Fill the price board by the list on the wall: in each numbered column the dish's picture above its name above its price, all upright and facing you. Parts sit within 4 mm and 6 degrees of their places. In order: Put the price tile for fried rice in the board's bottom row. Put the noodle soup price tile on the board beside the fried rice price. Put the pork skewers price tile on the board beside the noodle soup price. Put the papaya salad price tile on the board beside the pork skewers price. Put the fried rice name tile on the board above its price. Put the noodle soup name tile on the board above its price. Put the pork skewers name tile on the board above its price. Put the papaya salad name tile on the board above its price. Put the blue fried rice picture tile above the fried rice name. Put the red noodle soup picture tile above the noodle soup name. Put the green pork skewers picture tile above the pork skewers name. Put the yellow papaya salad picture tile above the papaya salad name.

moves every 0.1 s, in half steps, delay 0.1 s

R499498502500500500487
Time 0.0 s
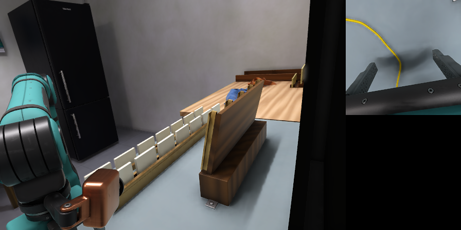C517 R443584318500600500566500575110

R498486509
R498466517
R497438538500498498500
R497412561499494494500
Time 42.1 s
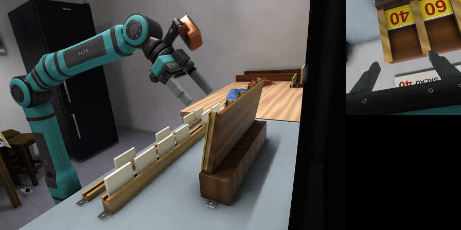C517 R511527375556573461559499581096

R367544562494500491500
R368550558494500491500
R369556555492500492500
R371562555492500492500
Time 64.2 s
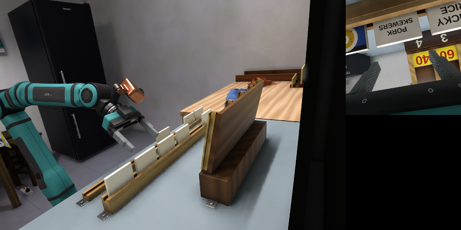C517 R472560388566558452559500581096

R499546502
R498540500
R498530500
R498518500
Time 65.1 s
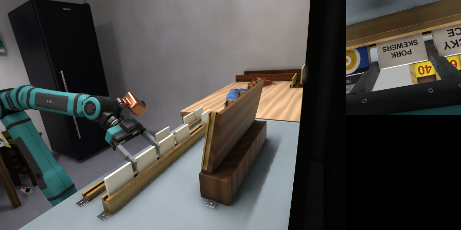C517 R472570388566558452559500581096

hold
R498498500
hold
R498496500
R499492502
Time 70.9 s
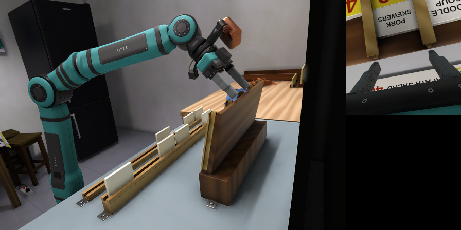C517 R543528386556573460559500581095

R456482546
R441486579500500498500
R435498611497500497500
R439510635496500493500
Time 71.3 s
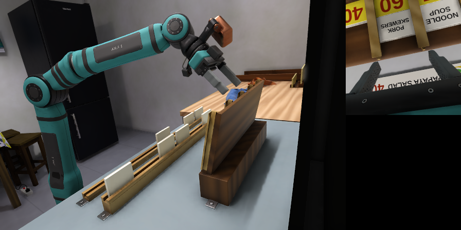C517 R537526393556573460559500581095

R445522645494500491500
R455532649494500491500
R459536650494500491500
R463540649494500491500
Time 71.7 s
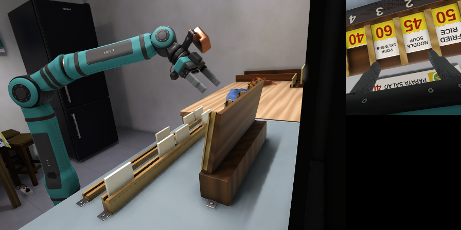C517 R528530418559568457559500581095

R465544649495498489500
R469550648495498489500
R471554647495498489500
R473558647494500491500
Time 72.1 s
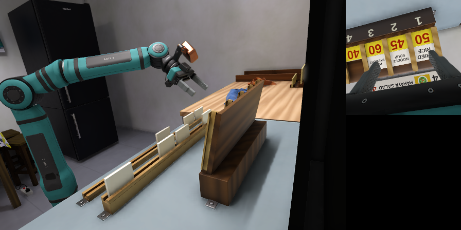C517 R522538444564562454559500581095

R474562645494500491500
R474568643494500493500
R475574630496500493500
R476578611
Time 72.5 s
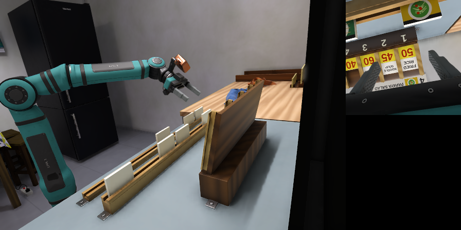C517 R518548470567556452559500581095

R479572581500500498500
R484560553
R488542528
R492520510
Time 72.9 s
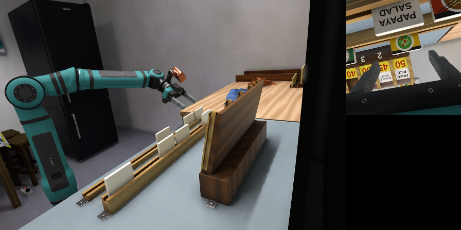C517 R514562486568554451559500581095

hold
hold
R498498500
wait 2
R498514500
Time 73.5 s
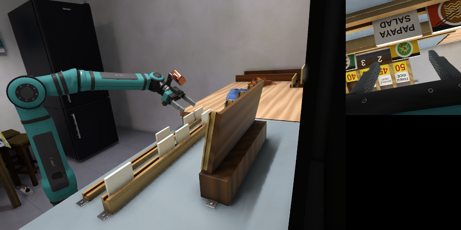C517 R514565488568555451559500581095

R496530501
R496546501
R496546501
R498540499
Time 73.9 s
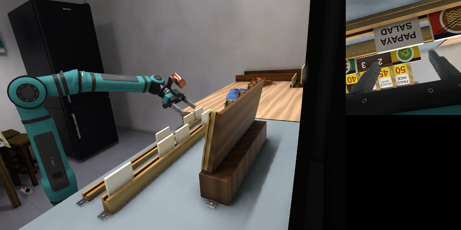C517 R514569488568554451559500581095

R498530499
R498516499
hold
hold
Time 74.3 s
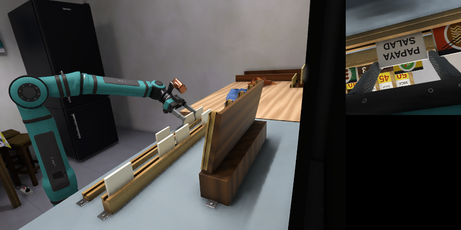C517 R514576488568554451559500581095

hold
R498496500500500500481
hold
hold
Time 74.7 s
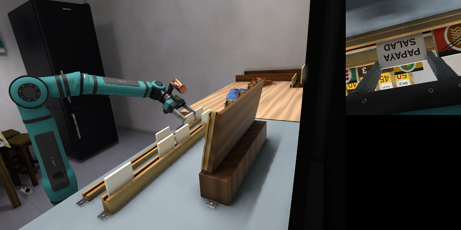C517 R514576488568555451559500581086

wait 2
R496494501
R496484501
R496468501
R497440497
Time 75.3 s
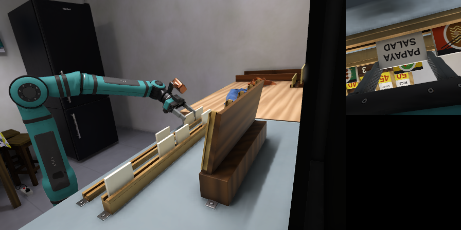C517 R514574488568555451559500581086

R498408490
R497382472
R494374444500500502500
R495380413503500503500
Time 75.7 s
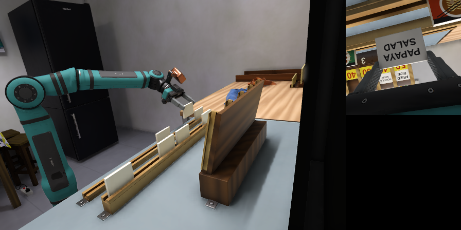C517 R514559485568555451559500581086

R495394388503500503500
R497410373503500503500
R497424365503500505500
R501432362503500505500
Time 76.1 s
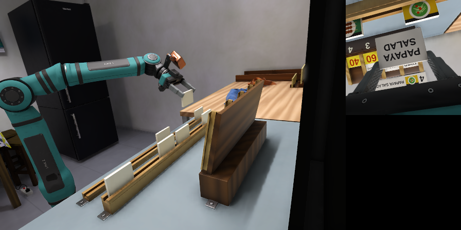C517 R513541465566558453558500581086

R502438357503500505500
R503442355503500505500
R503448353503500505500
R505452353503502505500
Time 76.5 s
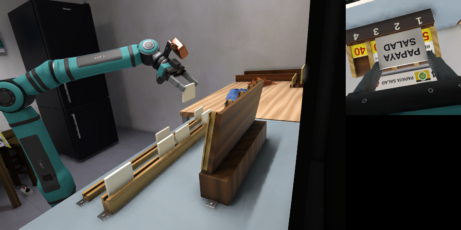C517 R514530440564562455558500581086

R506454352503502505500
R510458351504502507500
R514460350504500507500
R518466349504500507500
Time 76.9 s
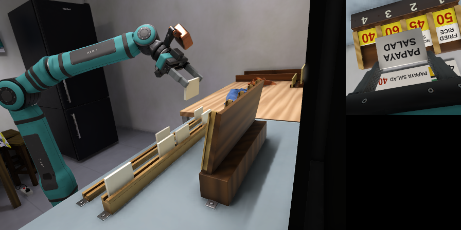C517 R516523414561566457558500581086

R522468348503500505500
R526472349503502505500
R533474352
R538482363501502504500
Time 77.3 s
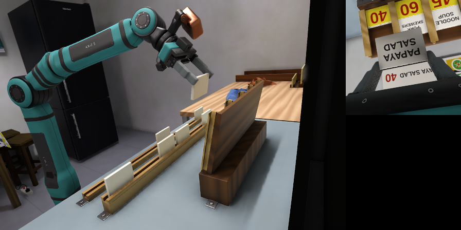C517 R520517387558570459558499581086

R544490380
R545498406
R540504437
R528506464
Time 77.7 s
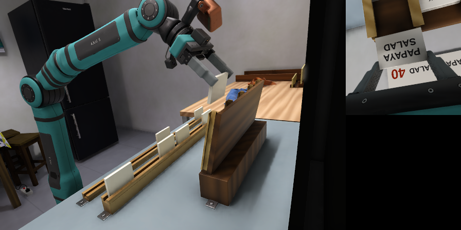C517 R528516367557571459558500581086

hold
hold
hold
hold
hold
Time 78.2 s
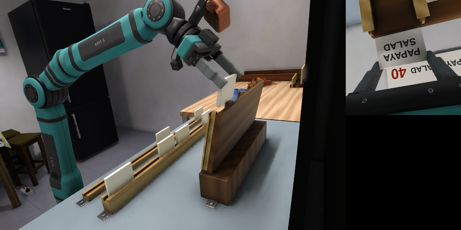C517 R531517364557571459559500581086

R498498500
R499498502
hold
R498498500
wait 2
R496504501
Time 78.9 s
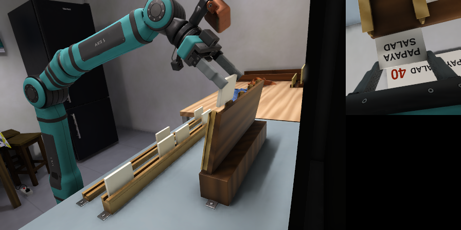C517 R531517364557571459559500581086

R494512501
R491522504
R491528504
R489534507
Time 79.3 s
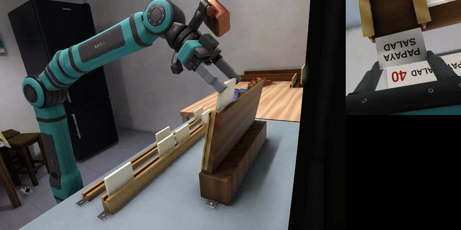C517 R530520364557571459559500581086

R489540507
R491538504
R493528504
R496516501
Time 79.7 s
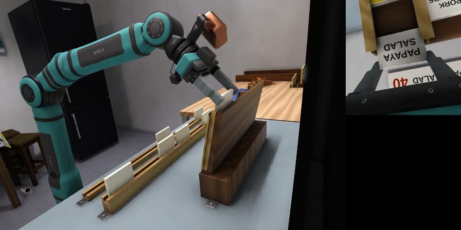C517 R529527365557571458559500581086

hold
R498500500
hold
hold
R498498500500500498510
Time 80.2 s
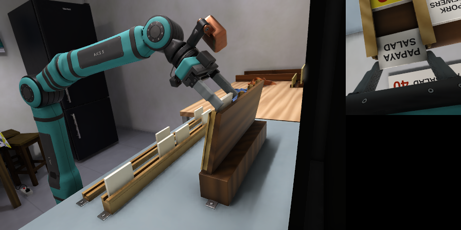C517 R529529365557571459559500581086

hold
hold
hold
R496494501
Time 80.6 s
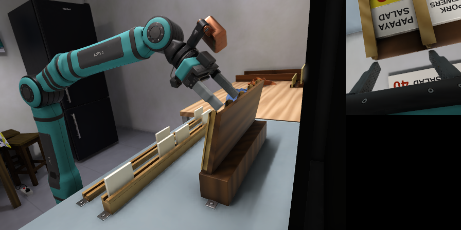C517 R529529365558570459559500581096

R494494501
R487490507
R475484515
R448482523
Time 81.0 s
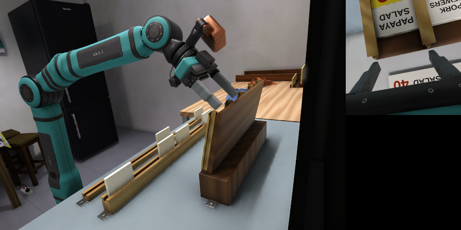C517 R528528366558570459559500581096

R413486530498500499500
R383498527497500495500
R362516518494500493500
R355534505494500491500
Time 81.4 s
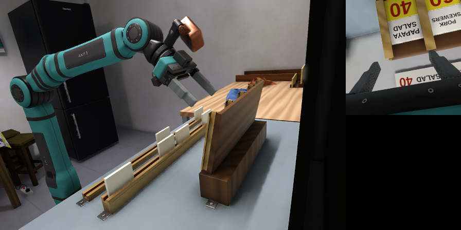C517 R513527371559569457559500581096

R354548495494500491500
R359554488494500491500
R362560483494500491500
R366568482494500491500
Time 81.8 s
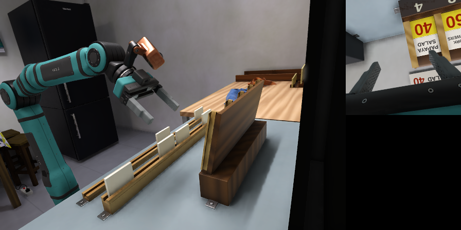C517 R488535370563563455558500581096

R370574481494500491500
R383576484494500493500
R402576485
R426568492498502499500
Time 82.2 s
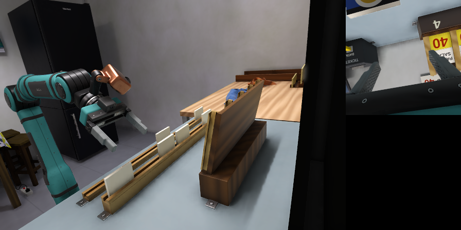C517 R465549366567558453558499582096

R450556498
R472538503
hold
R496506501
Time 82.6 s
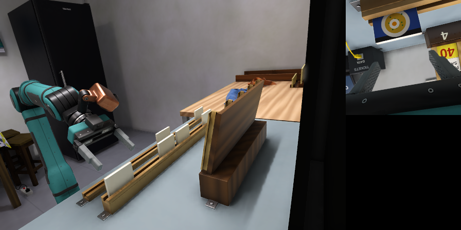C517 R457558366567557452558500581096

hold
hold
hold
R499516502
R500532502
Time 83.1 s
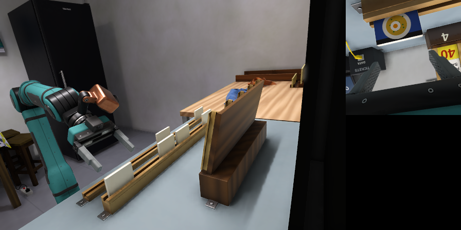C517 R457559366567557452558500581096

R500546502
R500546500
R498542500
R498532500
